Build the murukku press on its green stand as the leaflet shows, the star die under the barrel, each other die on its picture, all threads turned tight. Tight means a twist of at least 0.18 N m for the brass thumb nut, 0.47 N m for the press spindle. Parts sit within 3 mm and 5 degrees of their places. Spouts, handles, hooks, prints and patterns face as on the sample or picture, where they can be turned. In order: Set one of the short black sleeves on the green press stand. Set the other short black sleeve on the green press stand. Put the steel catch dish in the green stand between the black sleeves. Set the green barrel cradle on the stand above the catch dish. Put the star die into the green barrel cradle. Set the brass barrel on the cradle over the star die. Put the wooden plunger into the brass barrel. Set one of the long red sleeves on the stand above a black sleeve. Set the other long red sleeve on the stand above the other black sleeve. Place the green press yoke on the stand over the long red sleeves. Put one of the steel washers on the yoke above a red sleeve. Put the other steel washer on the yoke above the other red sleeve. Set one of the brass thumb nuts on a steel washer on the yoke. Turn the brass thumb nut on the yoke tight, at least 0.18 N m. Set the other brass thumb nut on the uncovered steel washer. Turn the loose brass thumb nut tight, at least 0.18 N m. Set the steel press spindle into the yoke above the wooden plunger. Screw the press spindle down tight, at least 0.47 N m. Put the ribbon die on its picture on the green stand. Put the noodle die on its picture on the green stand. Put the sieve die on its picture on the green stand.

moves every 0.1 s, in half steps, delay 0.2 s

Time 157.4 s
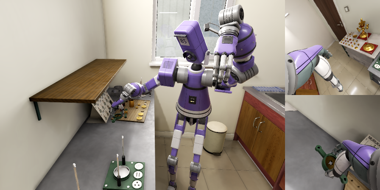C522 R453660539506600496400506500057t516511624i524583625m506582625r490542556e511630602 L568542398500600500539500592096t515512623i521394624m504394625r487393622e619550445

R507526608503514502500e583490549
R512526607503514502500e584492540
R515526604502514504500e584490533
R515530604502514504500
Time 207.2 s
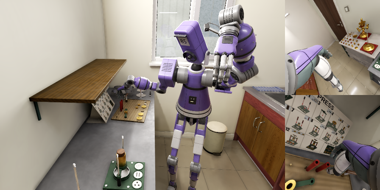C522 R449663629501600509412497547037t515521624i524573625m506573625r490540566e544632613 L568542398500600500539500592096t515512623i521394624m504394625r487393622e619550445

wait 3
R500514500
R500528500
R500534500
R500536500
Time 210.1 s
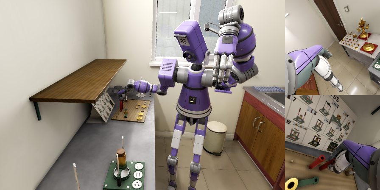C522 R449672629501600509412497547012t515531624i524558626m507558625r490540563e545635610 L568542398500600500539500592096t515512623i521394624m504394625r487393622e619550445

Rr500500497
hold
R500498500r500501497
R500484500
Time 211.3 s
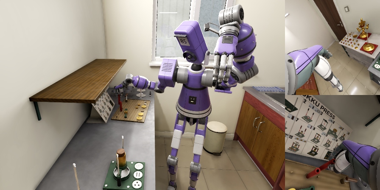C522 R440654619495599512408490539012t515531624i524557625m506558625r490543556e538631613 L568542398500600500539500592096t515512623i521394624m504394625r487393622e619550445

R488482400502484504500e480504491
R498490395501484503500e481504489
R504494397499484502500t501512497i499494498m500494497
R508498392498484499500t501514496i499493498m500493497
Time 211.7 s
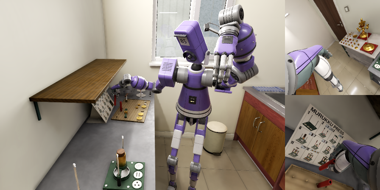C522 R437651600491599513405487529012t514531624i524557625m506558625r490543556e532631611 L568542398500600500539500592096t515512623i521394624m504394625r487393622e619550445

R509498393498484499500t501516495m500492496
R511498394498484499500i498493497
R513498395498484499500
R510496396499484497500t502515495
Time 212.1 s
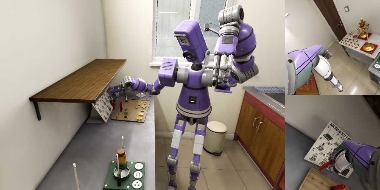C522 R440650577489599511402487517011t514531624i524557625m506558625r490543556e527634607 L568542398500600500539500592096t515512623i521394624m504394625r487393622e619550445

R508492395498484496500e448498477
R507488396498484499500e443494474
R508486399498484499500e442494468
R508482395498482499500
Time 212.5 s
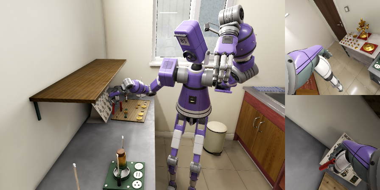C522 R442648551489599509401488504011t515531624i524557625m506558625r490543556e516634601 L568542398500600500539500592096t515512623i521394624m504394625r487393622e619550445

R508480395499482497500
R512480397499482497500
R515478399498480499500
R517478400498480499500
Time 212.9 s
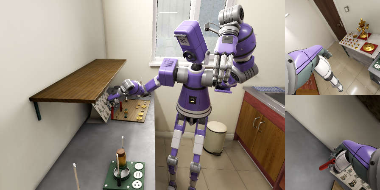C522 R444645530489599508401490492011t515531624i524557625m506558625r490543556e501632591 L568542398500600500539500592096t515512623i521394624m504394625r487393622e619550445

R518478399497482498500e440470445
R517478396497480498500
R517478400498480499500
R517476400498480499500
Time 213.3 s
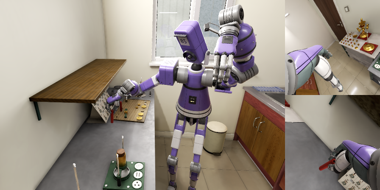C522 R448639505489599506403491476011t515531624i524557625m506558625r490543556e488625579 L568542398500600500539500592096t515512623i521394624m504394625r487393622e619550445

R516474397499480497500
R516474397498480496500
R519472400497480498500
R522472399498480499500
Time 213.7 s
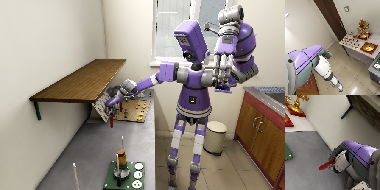C522 R451635486490599505407492464011t515531624i524557625m506558625r490543556e480620561 L568542398500600500539500592096t515512623i521394624m504394625r487393622e619550445

R524472396498482499500
R525474399499482497500
R526476400501482498500
R528474398500482500500
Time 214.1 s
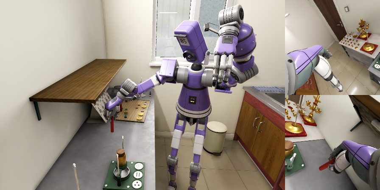C522 R456629464491599504413494451011t515531624i524557625m506558625r490543556e480619539 L568542398500600500539500592096t515512623i521394624m504394625r487393622e619550445

R528474401500484500500
R527476402500484500500
R527478402498484499500
R529478399499484497500
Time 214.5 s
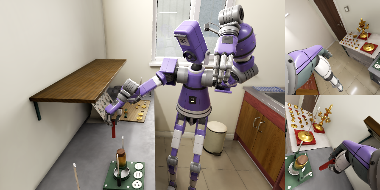C522 R462623441491599504420495440011t515531624i524557625m506558625r490543556e485615519 L568542398500600500539500592096t515512623i521394624m504394625r487393622e619550445

R528480401501484498500
R526482404500484500500
R524486410500484500500
R519494433500488500500t500515496
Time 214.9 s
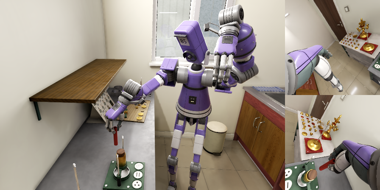C522 R468618420492600504428497431011t515531624i524557625m506558625r490543556e493606501 L568542398500600500539500592096t515512623i521394624m504394625r487393622e619550445

R512500457
R506504477498496499500
hold
hold
